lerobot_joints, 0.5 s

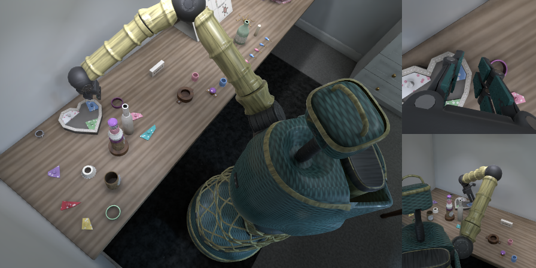R joints 134 33 19 93 111 65 -57, 794 -458 105, -1 -37 -93, -100 -1 1, 30. Torso joints 534. Base. Camera 538 294 1154, -19 -45 -87, -98 8 17
{"j1.pos": 133.9, "j2.pos": 33.3, "j3.pos": 19.0, "j4.pos": 93.0, "j5.pos": 110.7, "j6.pos": 64.6, "j7.pos": -57.4, "grip.pos": 26, "t1.pos": 533.5, "forward.pos": 0.0, "left.pos": 0.0, "turn_left.pos": 0.0}

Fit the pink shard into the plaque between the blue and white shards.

{"j1.pos": 136.2, "j2.pos": 33.0, "j3.pos": 14.6, "j4.pos": 92.2, "j5.pos": 123.2, "j6.pos": 71.2, "j7.pos": -32.3, "grip.pos": 30, "t1.pos": 533.6, "forward.pos": -0.1, "left.pos": 0.0, "turn_left.pos": 0.0}
